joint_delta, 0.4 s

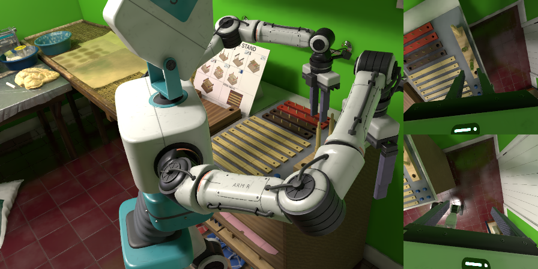R joints 121 54 -95 94 111 -109 43, 439 -301 318, 0 0 -100, 0 -100 0, 128. L joints 112 16 -110 66 115 -87 54, 557 109 208, 0 0 -100, 16 -99 0, 37. Torso joints 326. Base. Camera 1 -882 923, 13 82 -56, 96 -24 -13

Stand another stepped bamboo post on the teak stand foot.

L495492502491498502500500
